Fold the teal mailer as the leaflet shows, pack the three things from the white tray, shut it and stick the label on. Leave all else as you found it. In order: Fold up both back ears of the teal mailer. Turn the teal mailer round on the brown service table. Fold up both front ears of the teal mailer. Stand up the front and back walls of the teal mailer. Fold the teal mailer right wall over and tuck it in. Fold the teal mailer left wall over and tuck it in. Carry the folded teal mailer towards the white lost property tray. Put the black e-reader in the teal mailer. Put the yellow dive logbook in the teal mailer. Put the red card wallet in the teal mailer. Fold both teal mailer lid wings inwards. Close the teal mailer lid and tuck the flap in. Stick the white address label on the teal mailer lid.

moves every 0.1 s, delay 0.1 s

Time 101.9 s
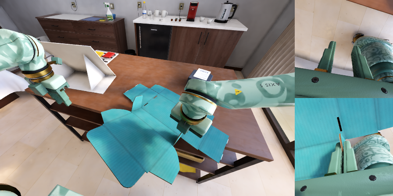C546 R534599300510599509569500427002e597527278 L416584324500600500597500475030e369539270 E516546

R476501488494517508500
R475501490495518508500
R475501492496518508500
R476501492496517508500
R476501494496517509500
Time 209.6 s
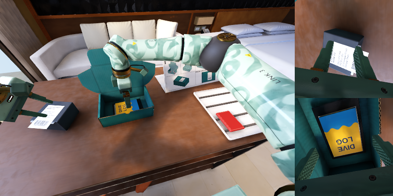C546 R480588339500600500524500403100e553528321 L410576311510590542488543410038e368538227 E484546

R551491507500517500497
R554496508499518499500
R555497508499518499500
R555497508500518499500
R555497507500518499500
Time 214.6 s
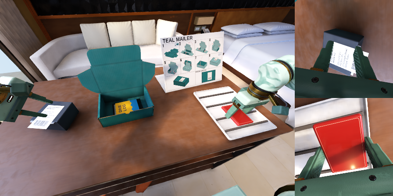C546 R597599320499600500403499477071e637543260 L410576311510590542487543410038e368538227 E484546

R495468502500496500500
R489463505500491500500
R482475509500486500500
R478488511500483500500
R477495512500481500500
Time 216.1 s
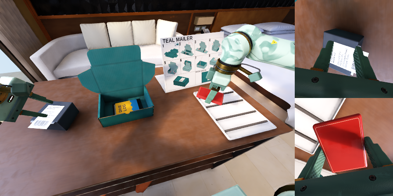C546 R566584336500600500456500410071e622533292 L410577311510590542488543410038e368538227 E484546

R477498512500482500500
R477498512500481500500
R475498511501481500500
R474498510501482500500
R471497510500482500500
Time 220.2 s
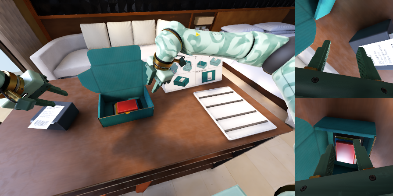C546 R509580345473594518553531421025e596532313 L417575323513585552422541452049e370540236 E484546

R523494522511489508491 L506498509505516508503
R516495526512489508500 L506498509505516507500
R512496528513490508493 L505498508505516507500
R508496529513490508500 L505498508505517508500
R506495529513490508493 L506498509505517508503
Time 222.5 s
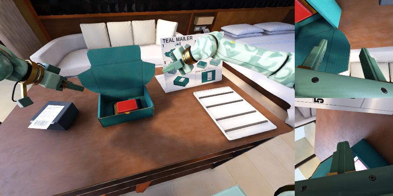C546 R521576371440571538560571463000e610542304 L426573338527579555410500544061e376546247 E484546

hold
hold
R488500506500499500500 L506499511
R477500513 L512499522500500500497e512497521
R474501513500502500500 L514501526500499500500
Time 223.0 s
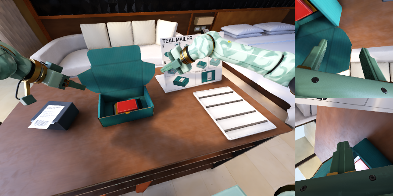C546 R516576374439571537560571463000e606542308 L428573342527579555410500544058e378545252 E484546

R478500506500505500500 L514499522501497500491
R488498495500510500500 L512498509501493500500
R497499487500514500500 L509498498501488500496
R503499485500517500500 L506499493502485500500
R503500486500517500500 L505499492502485500496
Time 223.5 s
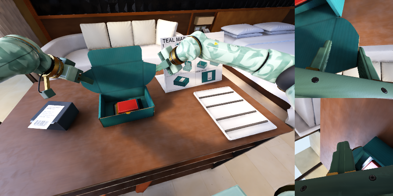C546 R511576372449571548552570451000e603541310 L433573347517579559404500528046e382544257 E484546

R501500486500517500500 L505500491502485499500
R499500485500516500500 L507500490502485499495
R496500483500512501500 L510500490502487499500
R492501481500507501500 L514501490503490499495
R490502481500503500500 L515502490503492499500
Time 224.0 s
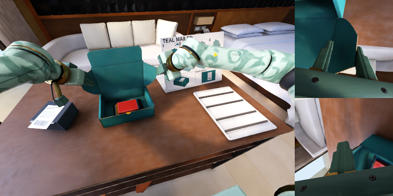C546 R511576364462570560537571440000e602540311 L436573342501576565400499503036e383542258 E484546

R489503482 L514503491502493499495
R487503483499497500500 L514503492503492500500
R486502484500494500500 L515502494503491500494
R486501487501490500500 L515501496504490500500
R486500491501485501500 L515500498504488500494
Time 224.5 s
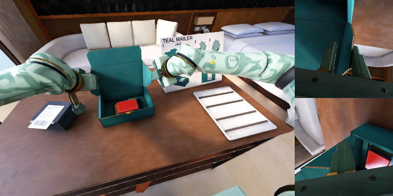C546 R505577356458570558541571444000e600540312 L444574338491572569401500487026e387541264 E484546

R487500495502483502500 L514500500504486501500
R489499497503484503500 L512500502503486501493
R493499498502489502500 L507499501502491501500
L501499499501497500495
R499500500500498500500 L497499498501499500500
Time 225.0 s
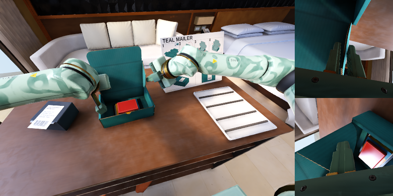C546 R500577354444567549550574456000e602542310 L448574339477568569405500468008e395539271 E484546

R499500500500498500500 L497500498
R500500500500498500500 L497500498501500500495
R500500499500497500500 L497500498502500501492
R501503496501492501500 L499503495506499502500
R501505494502487503500 L501506493510499503500
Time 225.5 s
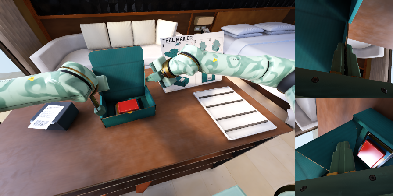C546 R501577354440566545553575460000e603543310 L446575338475564573406500467002e394540270 E484546

R502507493502485504500 L503507491512500504500
R502507493502484504500 L503508491513500504500
R502508493502484504500 L503509491513500504500
R501508493502484504500e507502494 L503510491512500504500
R501509493502484503500 L502511491512501504500
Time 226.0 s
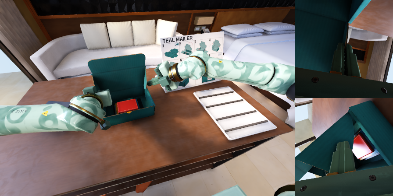C546 R502582350425560527556580479000e609546305 L448579333470541586406500467002e395548270 E484546

R501508494502484503500 L502511491511501504500
R500505496501490502500 L502507494506500502500
hold
hold
hold
R516492507493502496500
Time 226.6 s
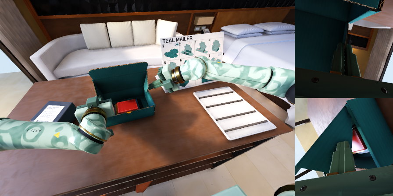C546 R502584349420558517556582489000e609548305 L448582331468530590406500467002e396554270 E484546

R531484514487504491510
R527480515487507490509
R513481511489510489516
R502483509490512489500 L500502499
R498483507491514489516
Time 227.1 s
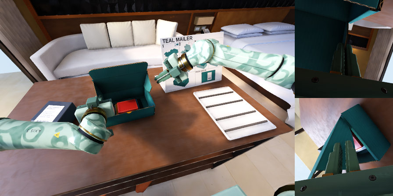C546 R511576355432572513565568467016e607539307 L448582331469530590406500467002e396554270 E484546

R496483506492514489500
R495483506493514489509
R494484506492513489500
R495484505492513489509
R495483505493514489500
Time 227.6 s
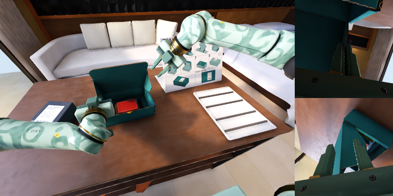C546 R509568359452586516565547441043e596528313 L448582331469530590406500467002e396554270 E484546

R495483505493514490509
R495484504492513490500
R495483504492513489509
R494483504493513489500
R495483504493513489509
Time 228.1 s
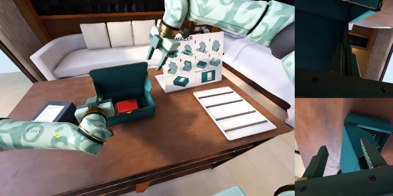C546 R506559362474596512555525420062e579516316 L448582331469530590406500467002e396554270 E484546

R495484503492513489500
R492484502492513489509
R485484500492513489500
R477485496492512490500
R465492489493508493500
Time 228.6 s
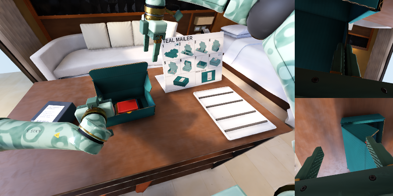C546 R501550363496600501535502407080e554507315 L448582331468530590406500467002e396554270 E484546

R455499483495503496500
R453504480495501497500
R458506478495500498500
R477509478496500499500
R496511479496500499500
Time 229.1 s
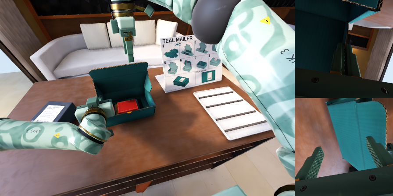C546 R479550353503600491530490405080e531510310 L448582331469530590405500467002e396553270 E484546

R506514480496500499500
R506517481495499499503
R505520485495499499503
R504523489495500499500
R503525494493500498500
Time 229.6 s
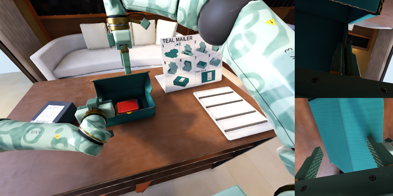C546 R481559344505598482530481407082e539512314 L449582331469530590405500468002e396554270 E484546

R501527498490500497494
R501528501487499495500
R501525502486499495500 L499500500499499500510
R500515501491500497500 L499500500499499500509
hold
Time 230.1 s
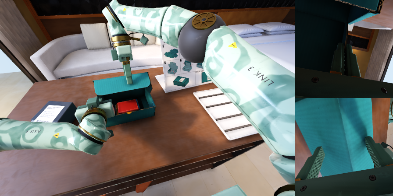C546 R481571342512591461528459413077e525523312 L449582331469531590405500468012e396553270 E484546

R500502501 L500499500500500500500
L501499500500500500511
hold
L500500500
hold
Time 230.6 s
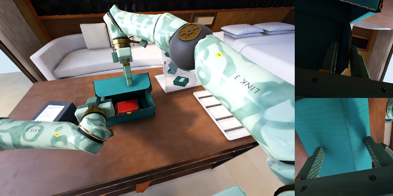C546 R481571342513591460528458414077e524524312 L448582331469531590406500467023e396553270 E484546

L501501497500501499500
L505506484500504496500
L506511472499507493500
L496511470499510494500
L483508474499513497500e463479467
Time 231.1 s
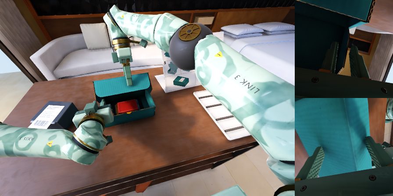C546 R481571342513591460528458414077e524524312 L450585323478534592404506474023e390555264 E484546

L468501484499514500500e456463454
L457495495499513502500e456459441
L453490505500511503500e465464438
R501502501502500501497 L454487510500508504503e474477441
R502506499507500502500 L455487508500508506500e481491441
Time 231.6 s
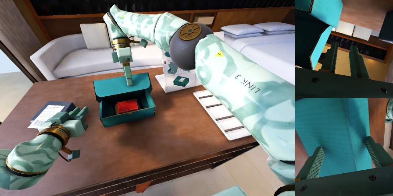C546 R481571342513591460528458414076e526523312 L430584319498534594400504496023e370537235 E484546

R502509497512500504496 L457488503500508508500e485498442
R502509494516500506500 L462490492500508511500e491502445
R502510493517500506496 L468493482501509513500e496509444
R502510494517500506500 L475497475502509515500
R502511495517500506496 L479499472502508516503
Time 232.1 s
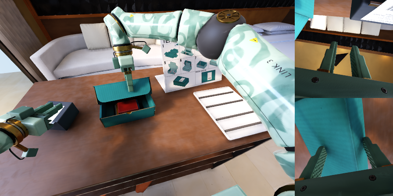C546 R482576339506598482530481407068e546520319 L409579315505534594402484511026e366540205 E484546

R502511496517500506500 L481499471502508517500
R502512496517500506495 L482499470501508517503
R502511496517500506500 L482499470501508516500
R502511495516500505500e511501501 L482500470502508516500e516497457
R501507497510499503500e509498500 L481500470502508517500e516486464
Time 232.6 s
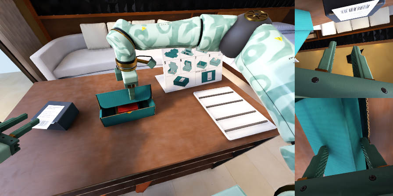C546 R483582336496599513530514406060e558520320 L399579299509534594414456524030e373544178 E484546

L481500471502508516500e516478469
L488500481501506511500
R500501501500500500500 L496500493
hold
hold
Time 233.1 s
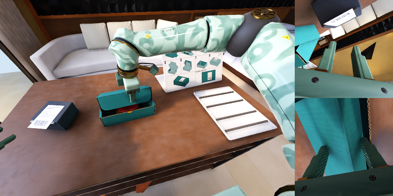C546 R483583335494598519530520407061e559520320 L393578288511534593427439531030e378537169 E484546

hold
hold
L500500501
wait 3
R501505499506500502497
R501509497511501503500
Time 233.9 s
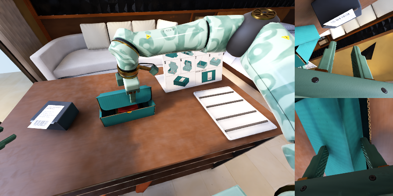C546 R484583335493598520530521407060e559520320 L393578289511534593427440531030e378537170 E484546

R502512494513501504500 L501500500
R502512493511500503500
R502513491503500501500
R503514490495500499522
R504511487488500497500
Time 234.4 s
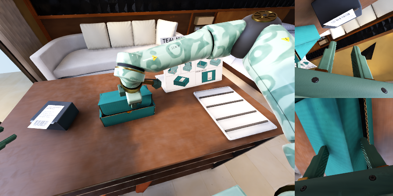C546 R484589332489593535528537411060e561522320 L393578289511534593427440531030e378537170 E484546

R505507485484500495529
R504505488482500494500
R503505491482500495500
R501503494488500497500
R501501497
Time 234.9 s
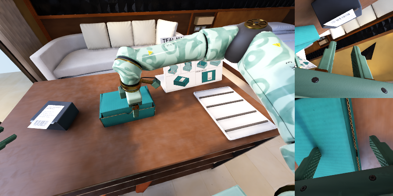C546 R486593326497600509529509405091e559525321 L393578289511534593427440531030e378537170 E484546

hold
hold
hold
R500502499
R500505499
R501506500
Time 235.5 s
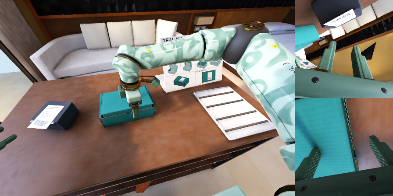C546 R486593326497600507529508405090e559525321 L393578289511534593427440531030e378537170 E484546

R500506500
R500506500
R500506500
R500505500
R500505500
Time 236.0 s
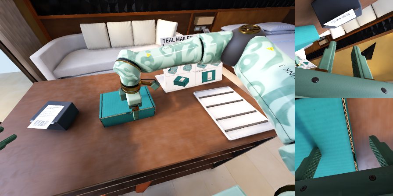C546 R486596326497600507529507405090e559527321 L393578289511534593427440531030e378537170 E484546

R500506500
R500507500
R500509500
R500500500
hold
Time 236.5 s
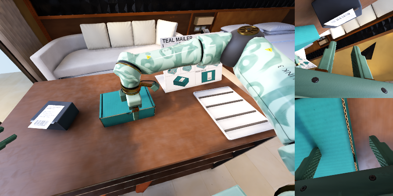C546 R486597326497600509529509405091e559527322 L393578289511534593427440531030e377537170 E484546

hold
hold
hold
hold
R504485504499495499496 L499504502503502507500
R507472509499490499490 L499508505507504514500
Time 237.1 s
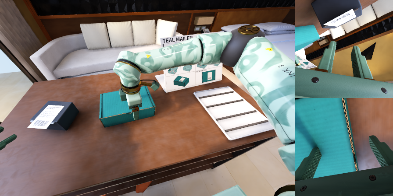C546 R486596326498600507530507405090e559526321 L393578289511534593427439531030e378538170 E484546

R509475513499486499500 L499509506509505516500e500526501
R511486516499483499494e505495499 L498510505508505516500e501524501
R512493518499481499500e509495498 L498511505508505516500e502526500
R511494517500483499500 L499509505508504515500
R507496509500489500500 L500506502505503510500
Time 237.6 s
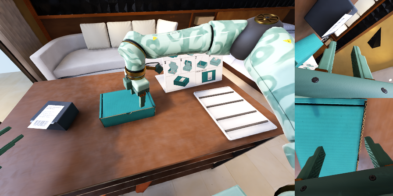C546 R492587334498600504557505418074e564521320 L392584292511523597452416526030e379553170 E484546

hold
R501500500 Le498495503
R500500500
Le497493504
hold
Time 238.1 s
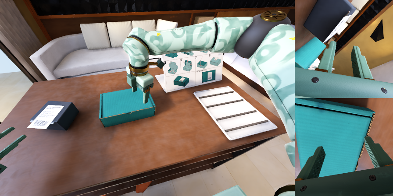C546 R493586336497600504562505422074e565520320 L392585292512521597457413524030e378552170 E484546

Le496490505
hold
L501500500e495489506
Le494487506
Le494487506
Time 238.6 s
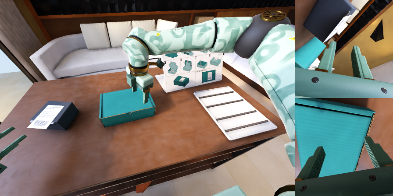C546 R493586336497600504562505421074e565520320 L392585292512522597458413525030e376547173 E484546

Re500499500 Le495486507
Le496487508
L501501500500500499500e496487507
Le496486507
R501500499500500500493 Le496487508
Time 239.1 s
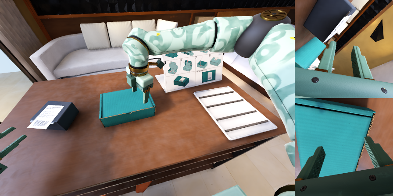C546 R493586336497600504562505421074e565520320 L392586292512521597457413524030e374540177 E484546

R503498504500495499500 L500503501502501504500
R508495512500488499491 L499507504505503511500
R511495516500483499500 L499511505507504515500
R512495517499482499494 L499511505508505516500
R512494517499482499500 L500510504508505516500
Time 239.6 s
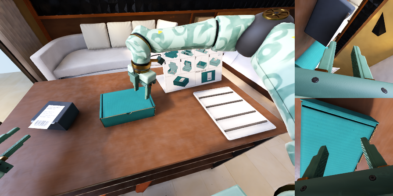C546 R496585341498600503575504434055e566519320 L392590294514516598473406519030e371541183 E484546

R512493517500481499494 L500510505508505516500
R512494517500481499500 L501510508508504514500
R512494518500481498493 L501508513506503512496
R512494517499482498500 L503505517504502508500
R512494516499482499494 L504502520
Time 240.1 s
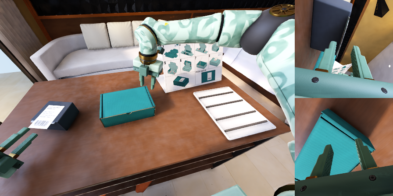C546 R502582351500600501593501464042e567517319 L392595300518508598500400508026e368545193 E484546

R512494517500482499500 L503500515
R512494517500482499500 L502499507
R509496512500486499500
R504498505
R501499501
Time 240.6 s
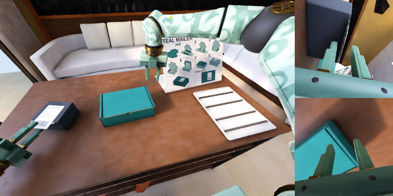C546 R508580359501600500600499493036e567517319 L393595305519507598501400507026e368546197 E484546

R500499500500500500500 L500499499500500500474
hold
hold
hold
hold
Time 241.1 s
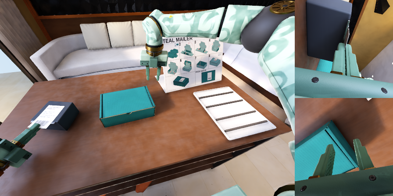C546 R508579359501600500600499493036e567517319 L393595305519507598502400507000e368546197 E484546

L500494497
L499484494
L497475485
L496471476
L494469468
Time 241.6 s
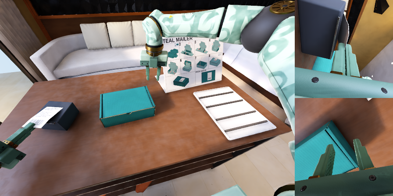C546 R508579359501600500600499493036e567517319 L392587300518507598501400507000e370541186 E484546

L493468463
L495477471
L498490487
R500500500 L500498498500501500500
hold
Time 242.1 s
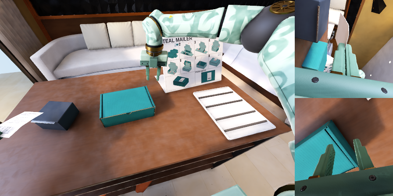C546 R508579359501600500600499493036e567517319 L390577288518507598501400507000e376535172 E484546

hold
hold
hold
hold
L500499499
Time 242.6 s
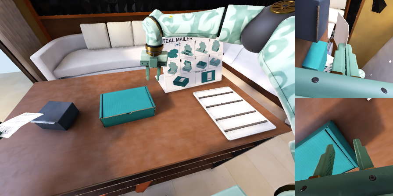C546 R508579359501600500600499493036e567517319 L390577288519508598501400507000e376535172 E484546

hold
L500499499
hold
hold
L513499513501497500500
L527498526501495500500
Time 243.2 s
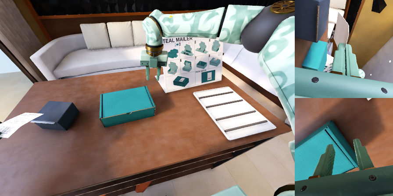C546 R508579359501600500600499493036e567517319 L392576290517507598501400506000e375536174 E484546

L534499532500495500500
L536500533499495500500
L538501533499494500500
L540501533499493500500
L542502532499493501500
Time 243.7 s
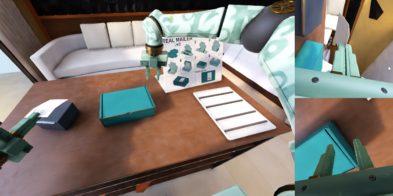C546 R508579359501600500600499493036e567517319 L411576308507506600500400506000e367545200 E484546

L545503529499494501500
L548502526499495500500
L550503522500495500500
L551504518500495500500
L552504515500496500500
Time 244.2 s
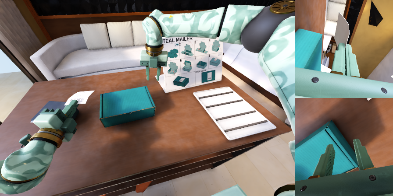C546 R508579359501600500600499493036e567517319 L436578322497507600500400507000e374560237 E484546

L553503512500496500500
L553504511500496500500e546534550
L553504510500496500500
L553504510500497500500
L553504510500497500500
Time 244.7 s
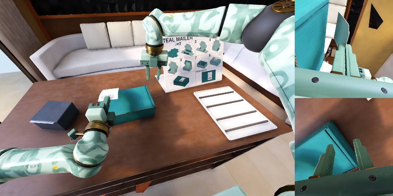C546 R508579359501600500600499493036e567516318 L465580329490508599500400508000e399577262 E484546

L553504510501497500500
L543504508501497500500
L523502504
hold
hold
